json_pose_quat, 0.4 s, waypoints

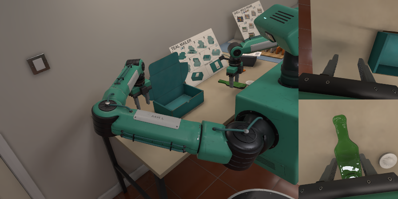R 488 -366 835, 0 0 -100, 14 -99 0, 57. L 634 196 931, -1 0 -100, 0 -100 0, 50. Base. Camera -179 680 1543, 71 -46 -53, -62 -77 -17
{"right": {"position": [0.488, -0.366, 0.835], "rotation": [0.002, 0.997, 0.072, -0.001], "gripper": 0.057}, "left": {"position": [0.634, 0.196, 0.931], "rotation": [0.000, 1.000, -0.002, -0.004], "gripper": 0.050}, "base": [0.000, 0.000, 0.000]}

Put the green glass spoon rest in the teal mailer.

{"right": {"position": [0.508, -0.316, 0.901], "rotation": [0.002, 0.975, 0.224, -0.001], "gripper": 0.042}}
